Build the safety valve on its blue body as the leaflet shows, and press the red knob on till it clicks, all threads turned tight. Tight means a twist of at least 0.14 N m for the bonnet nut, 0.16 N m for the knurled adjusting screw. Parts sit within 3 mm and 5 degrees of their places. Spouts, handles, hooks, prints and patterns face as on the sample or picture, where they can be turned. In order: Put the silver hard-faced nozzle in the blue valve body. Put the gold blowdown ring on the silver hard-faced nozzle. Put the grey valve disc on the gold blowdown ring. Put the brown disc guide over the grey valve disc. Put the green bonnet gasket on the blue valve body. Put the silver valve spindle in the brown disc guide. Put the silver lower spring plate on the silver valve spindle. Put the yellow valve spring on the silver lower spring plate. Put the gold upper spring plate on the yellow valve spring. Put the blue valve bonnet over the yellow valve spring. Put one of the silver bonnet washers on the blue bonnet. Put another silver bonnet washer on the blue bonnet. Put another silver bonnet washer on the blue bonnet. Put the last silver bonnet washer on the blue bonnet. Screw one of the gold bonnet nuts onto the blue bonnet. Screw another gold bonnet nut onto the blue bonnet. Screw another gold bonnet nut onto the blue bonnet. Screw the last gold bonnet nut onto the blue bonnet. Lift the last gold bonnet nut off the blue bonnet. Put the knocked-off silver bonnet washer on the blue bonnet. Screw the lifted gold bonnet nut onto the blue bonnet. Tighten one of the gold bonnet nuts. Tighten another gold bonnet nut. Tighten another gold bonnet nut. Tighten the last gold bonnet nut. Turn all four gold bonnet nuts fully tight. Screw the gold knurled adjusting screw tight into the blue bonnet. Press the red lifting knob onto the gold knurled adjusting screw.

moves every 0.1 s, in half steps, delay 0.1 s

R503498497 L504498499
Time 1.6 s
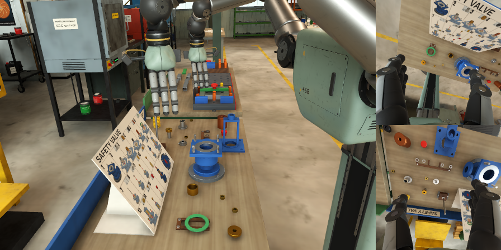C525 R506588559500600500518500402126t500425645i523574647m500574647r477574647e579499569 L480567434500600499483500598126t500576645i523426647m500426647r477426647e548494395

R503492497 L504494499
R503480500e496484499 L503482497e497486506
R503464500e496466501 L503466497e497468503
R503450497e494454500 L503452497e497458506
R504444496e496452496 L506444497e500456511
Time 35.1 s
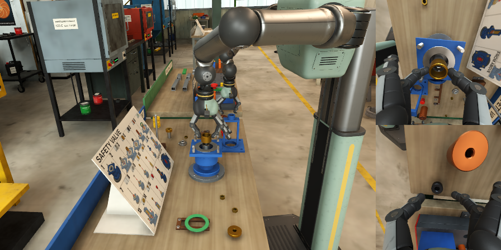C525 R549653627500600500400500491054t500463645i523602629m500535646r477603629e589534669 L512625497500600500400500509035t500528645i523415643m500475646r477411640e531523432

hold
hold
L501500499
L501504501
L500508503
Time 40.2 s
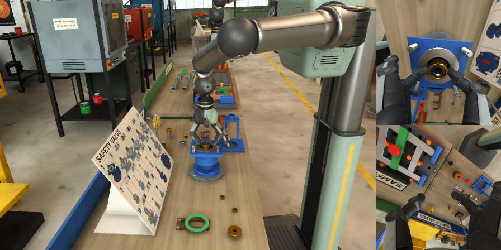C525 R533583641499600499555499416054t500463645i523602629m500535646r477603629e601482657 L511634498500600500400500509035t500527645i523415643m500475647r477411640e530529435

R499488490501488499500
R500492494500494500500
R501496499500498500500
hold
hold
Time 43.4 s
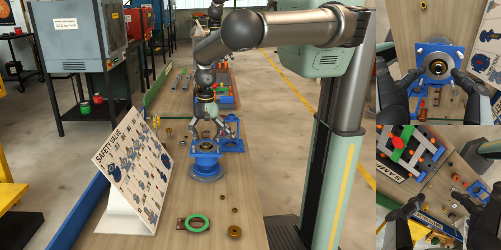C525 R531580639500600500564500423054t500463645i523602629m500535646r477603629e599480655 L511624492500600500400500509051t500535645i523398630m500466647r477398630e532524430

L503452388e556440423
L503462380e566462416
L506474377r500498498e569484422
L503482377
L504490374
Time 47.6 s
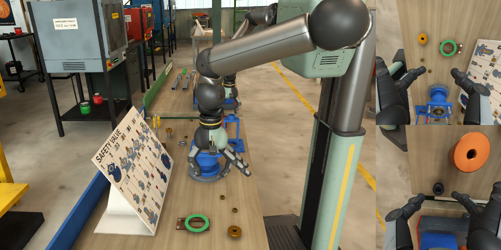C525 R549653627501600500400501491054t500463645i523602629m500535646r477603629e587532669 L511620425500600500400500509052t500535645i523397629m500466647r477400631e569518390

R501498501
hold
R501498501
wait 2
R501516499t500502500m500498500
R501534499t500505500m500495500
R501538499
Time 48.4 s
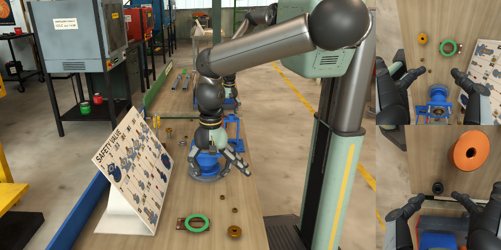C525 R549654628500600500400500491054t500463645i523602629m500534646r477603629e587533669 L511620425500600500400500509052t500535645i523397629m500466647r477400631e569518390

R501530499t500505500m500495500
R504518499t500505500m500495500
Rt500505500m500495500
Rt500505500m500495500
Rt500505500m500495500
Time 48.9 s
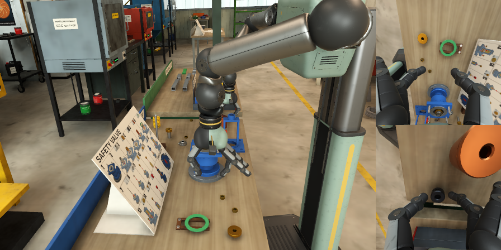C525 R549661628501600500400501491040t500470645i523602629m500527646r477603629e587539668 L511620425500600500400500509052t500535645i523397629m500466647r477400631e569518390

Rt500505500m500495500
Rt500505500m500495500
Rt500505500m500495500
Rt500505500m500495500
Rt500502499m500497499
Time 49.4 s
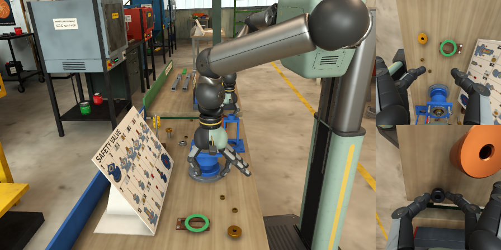C525 R549661628500600500400500491027t500476645i523602629m500521647r477603629e587539668 L511620425500600500400500509052t500535645i523397629m500466647r477400631e569518390

Rt500505498i500497503m500491497r500497503
Rt500509497i500494505m500485494r500494505
Rt500510497m500484494r500494505
R501496499t500511497i500494505m500484494r500494505
R501490499i500494505r500494505
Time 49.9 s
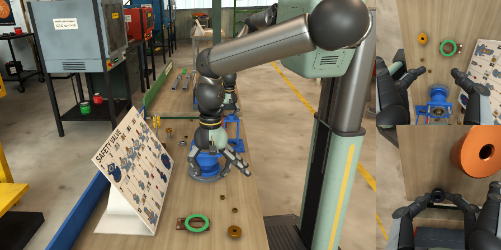C525 R549661628500600500400500491024t500477645i523598633m500519646r477598633e587539668 L511620425500600500400500509052t500535645i523397629m500466647r477400631e569518390

R501476499i500493505r500494505
R500460497i500494504r500493505
R496436482500494500500
R489416460500490500500i500495503
R481408435500484500500i500494503r500498501
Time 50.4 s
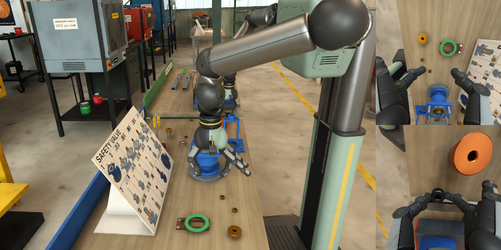C525 R549653626500600500401500490024t500477645i523589639m500519646r477590640e587534669 L511620425500600500400500509052t500535645i523397629m500466647r477400631e569518390

R479420420500480500500r500498501
R483446436500484500500i500495502r500497502
R489472463500490500500i500495502r500496502
R493484473500494500500i500495502
R495484472500494500500e475532488
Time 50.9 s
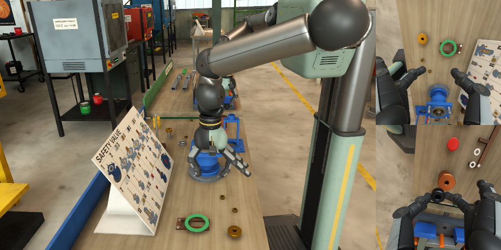C525 R544635610500600500403500476024t500477645i523581643m500519646r477586642e583543667 L511620425500600500400500509052t500535645i523397629m500466647r477400631e569518390

R495484472500492500500r500498501e466516488
R492484472500492500500r500497501e459496489
R492484472500492500500e456488489
R493482473500492500500e458486488
R492482469500492500500r500497501e451486484
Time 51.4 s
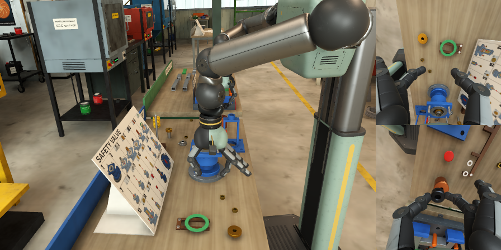C525 R542631602500600500405500470024t500477645i523578644m500519646r477581644e574545664 L511620425500600500400500509052t500535645i523397629m500466647r477400631e569518390

R491482462500490500500e441482479
R489480460500488500500e440482475
R489480460500488500500e440482469
R491482459500488500500e443484469
R487478446500484500500e430480459
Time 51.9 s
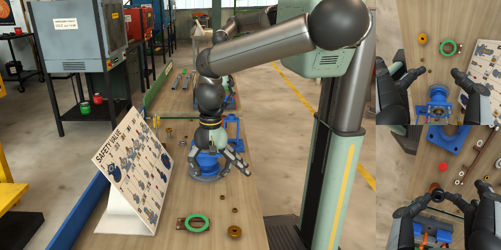C525 R539627592501600500408500461024t500477645i523578644m500519646r477578645e559540659 L511620425500600500400500509052t500535645i523397629m500466647r477400631e569518390

R479470415500476500500e395466426
R469464388500468500500e376446397
R467464376500464500500e380424376 Le496502501
R468468378500464500500e403412368
R470472376499464501500e422402356 Le497498503
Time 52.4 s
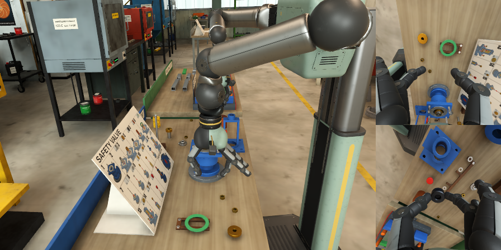C525 R531620569501600500420501440024t500477645i523578644m500519646r477578645e532528637 L511620425500600500400500509052t500535645i523397629m500466647r477400631e569519390

R471478381500464500500e444426362
R468478378499464501500e458460373
R470486376497466500500e470488379
R468492378497470500500
R467498376500472500500
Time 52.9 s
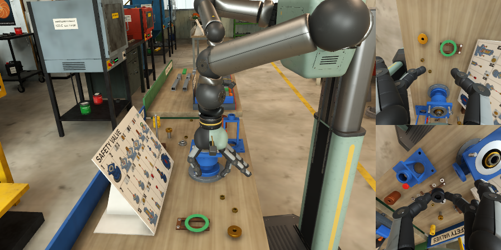C525 R522614535500600501444501417024t500477645i523578644m500519646r477578645e517512601 L511620425500600500400500509052t500535645i523397629m500466647r477400631e569518390

R468506375500474500500 L501498501
R471518384499478501500e502516387
R476532403499484501500e507524401
R483542428499490501500e508532422
R491542462499494501500e505530456
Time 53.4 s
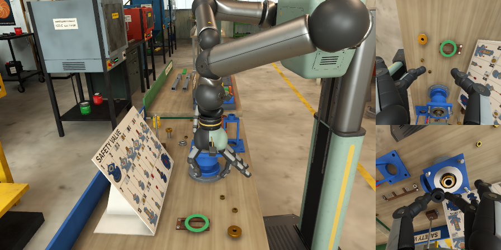C525 R512618503501600501464501407024t500477645i523578644m500519646r477578645e515516569 L511620425500600500400500509052t500535645i523397629m500466647r477400631e569518390

R496532487e502520482
hold
hold
R503498503
hold
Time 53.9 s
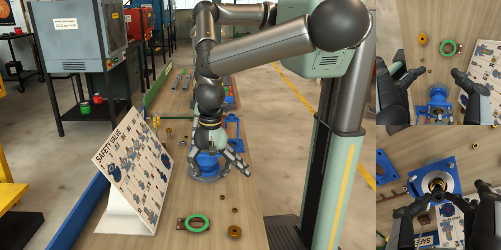C525 R510625498500600500466501406024t500477645i523578644m500519646r477578645e516520563 L511620425500600500400500509052t500535645i523397629m500466647r477400631e569518390

R503500503
R503504503
R504508504
R504508504
R503508503
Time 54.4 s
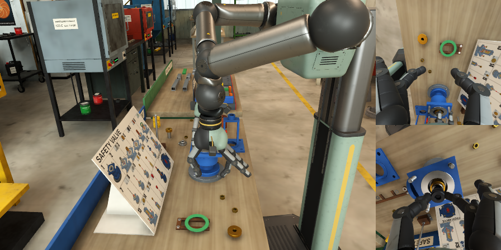C525 R510626498500600501466501406024t500477645i523578644m500519646r477578645e516521563 L511620425500600500400500509052t500535645i523397629m500466647r477400631e569518390

R501508501
R501508501
R503508503
R503508503
R503508503
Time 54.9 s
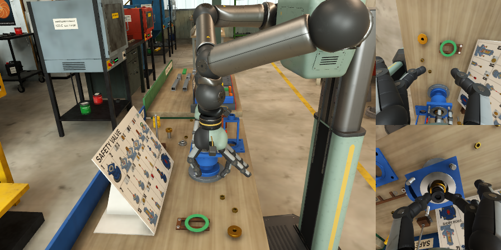C525 R511629498500600501466501406024t500477645i523578644m500519646r477578645e516523562 L511620425500600500400500509052t500535645i523397629m500466647r477400631e569518390

R501506501
hold
hold
R503498503
Lt500505501i500503502m500496501r500500499
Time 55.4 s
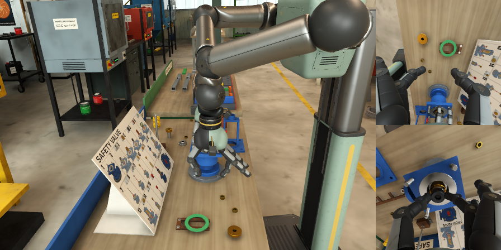C525 R511630498500600501466501406023t500477645i523578644m500519646r477578645e516524562 L511620425500600500400500509052t500535645i523397629m500466647r477400631e569518390

Lt500516503i500511508m500485502r500507505
Lt500530503i500520514m500470502r500517512
Lt500535499i500521513m500468499r500522512
Li500518510m500478498
Lt500514497i500512505m500489498r500509503
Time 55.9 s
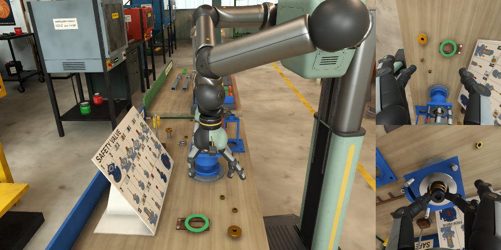C525 R511630498500600501466501406024t500477645i523578644m500519646r477578645e516524562 L511620425500600500400500509103t500560649i523414641m500440649r477416644e569518390

Lt500507498m500493498r500503500
hold
Rt500509497m500487496 Lt500502499i500502500m500499499r500501500
Rt500504499m500495499 L496506501500494500500t500497499i500504500m500504500r500504500
Rt500499500m500501500 L492516500500486500500t500493499i500507500m500508500r500507500
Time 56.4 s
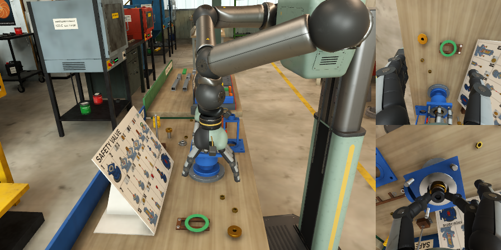C525 R511630498500600501466501406024t500477645i523578644m500519646r477578645e516524562 L511620425500600500400500509126t500575645i523427646m500427647r477427646e569518390

L487532498500468500500t500490500i500509500m500510500r500510500
Rt500499500 L484546498500448500500t500490500i500510500m500511500r500510500
Rt500499500m500500499 L484554498500432500500t500491500i500511500m500511500r500511500
Rt500498500m500502500 L486554500500422500500t500493500i500511500m500509500r500511500
R503482506t500493500i500506497m500507500r500506497 L487550498499418501500t500494500i500505500m500504500r500504500e476530512
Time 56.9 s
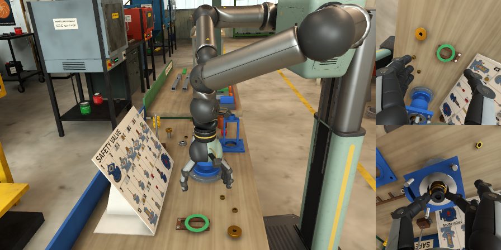C525 R511630498500600501466501406027t500476645i523578644m500521646r477578645e516524562 L507630424500600501404500472103t500562645i523440647m500442647r477440647e564524392

R503460509t500490500i500513493m500511500r500513493 L487548498499418501500t500494500i500504500m500503500r500504500
R507436527t500489500i500514492m500512500r500514492 L487550501500418500500t500503500i500501500r500501500
R515420553t500488500i500513492m500512500r500513492 L489552500500416500500t500504499m500500499r500500499
R518424582499498501500t500488500i500511493m500512500r500511492 L486552500499422501500t500500499i500501500m500501500r500501500
R525444609t500487500i500509494m500512500r500509493e500458606 L487554498499430501500t500494499
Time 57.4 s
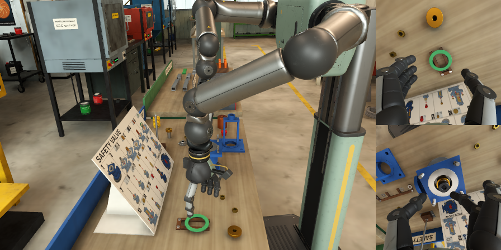C525 R512618503500600500466500406051t500465645i523592637m500533646r477592637e515515570 L503645424500600501452501412095t500560646i523447647m500447647r477447647e559534396

R529466628501498499500t500491500i500506495m500509500r500507494e505468617 L490548501500448500500t500495500i500502500m500502500r500502500e480532519
R530484632501498499500i500503497e512482619 L494538500500468500500t500498500i500501500m500501500r500501500
R530500632501496499500i500503497e518496622 L497520500499486501500t500499500
R530512629501496499500e525508621 L503506500500496500500t500495500i500502500m500502500r500502500
R529518628r500501500e533514618 Lt500498500i500501500m500499500r500501500
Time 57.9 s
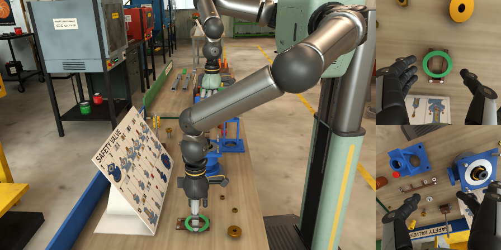C525 R520610536500600500469500405075t500453645i523599632m500545646r477602629e518509602 L500657423500600500491500400090t500556645i523448647m500448646r477448646e556541399

R530524629501498499500e545516618 L501498501i500499500m500499500r500500501
R532530628501496499500e555522617 Li500499500m500499500r500499500
R529536625500496500500e566530611
R529540622
R530546624501498499500
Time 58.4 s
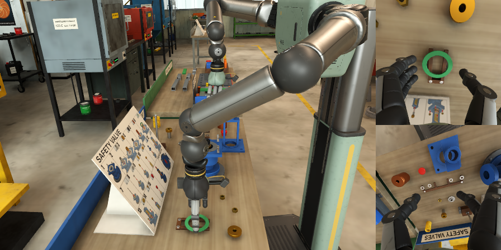C525 R528618570500600500472500404075t500453645i523600631m500546646r477603629e532514635 L500657423500600500491501400088t500554645i523448647m500448647r477448647e556541399

R529552619503496500500
R528558615e612560590
R525564601500498500500e606562570 Le497506503
R521568582e584550547 Le496504504
R515558553e548532521
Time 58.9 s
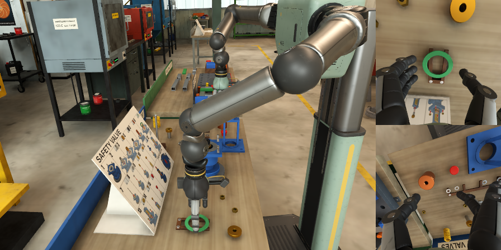C525 R536633600500600499474499404075t500453645i523600631m500546646r477603629e561528661 L500657423500600500491500400088t500554645i523448647m500448647r477448647e556542399

R507546524
R500524506
R501508499
hold
hold
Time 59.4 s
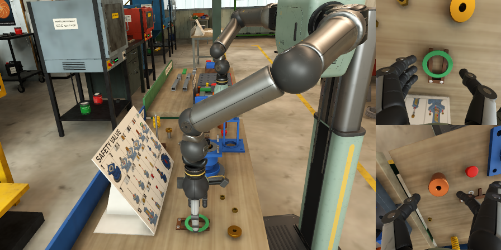C525 R537643608500600500474500403075t500453645i523600631m500546646r477603629e568533663 L500657423500600500491500400088t500554645i523448647m500448647r477448647e556542399

hold
hold
R503520497t500502500i500502498m500497500
R506544494t500504500m500495500
R506552494m500495500
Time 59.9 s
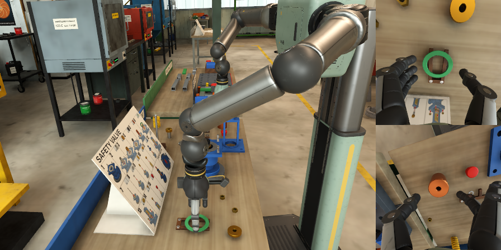C525 R538645608500600500474500403075t500453645i523600631m500545646r477603629e567534663 L500657423500600500491500400088t500554645i523448647m500448647r477448647e556542399

R503542497m500495500
R503524500t500504500i500503497m500495500
Rt500504500m500495500
Rt500504500m500495500
Rt500505500m500495500
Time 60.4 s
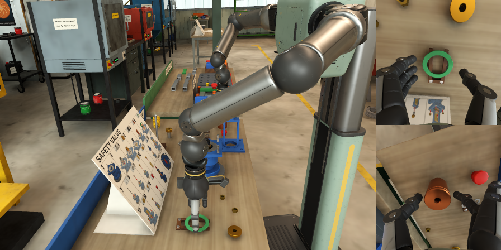C525 R538654607500600500474500403063t500458645i523599632m500538646r477603629e563537661 L500657423500600500491500400088t500554645i523448647m500448647r477448647e556542399

Rt500505500m500495500
Rt500505500m500495500
Rt500505500m500495500
Rt500505500m500495500
Rt500505500m500500501
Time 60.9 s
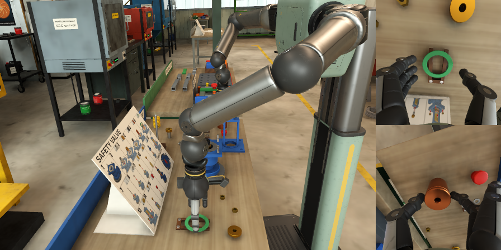C525 R538654607500600500474500403050t500464645i523599632m500531646r477603629e563537661 L500657423500600500491500400088t500554645i523448647m500448647r477448647e556542399

Rt500505499i500503497m500493499
R501496499t500512497i500501499m500480494r500497503
R500490497t500520494i500498502m500468488r500494505
R496476493t500521494i500495504m500467488r500492506
R488460481t500523493i500494504m500467487r500494505
R471448450500498500500i500494504r500494505
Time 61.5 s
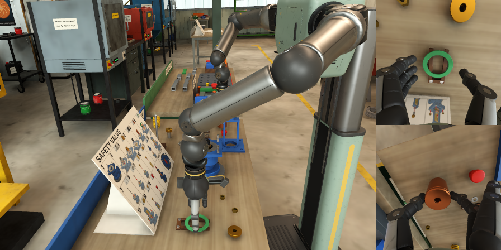C525 R537651606500600500474500403045t500466645i523595636m500529646r477596635e563537661 L500657423500600500491500400088t500554645i523448647m500448647r477448647e556542399

R456440420500496500500i500495503m500467487r500493505
R447436396501496501500i500493504r500494504e392478429
R450438385501496501500e387472412
R455440379500494500500i500493504r500496502
R462442381500492500500i500494503r500496502
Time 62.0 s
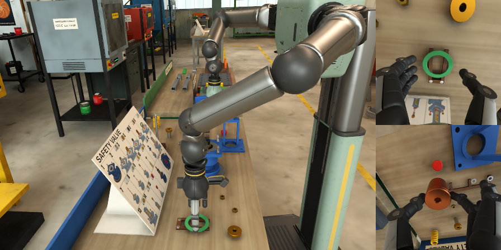C525 R524636582500600500477500403045t500467645i523585641m500529646r477588640e542532648 L500657423500600500491500400088t500554645i523448647m500448647r477448647e556542399

R465444378500492500500t500522494r500496502
R470446376500494500500i500496502r500495502e428460383 Le496500504
R471448372500494500500e437446377
R472450374500492500500i500497501r500495502e453456376
R480452372499492501500e467450374
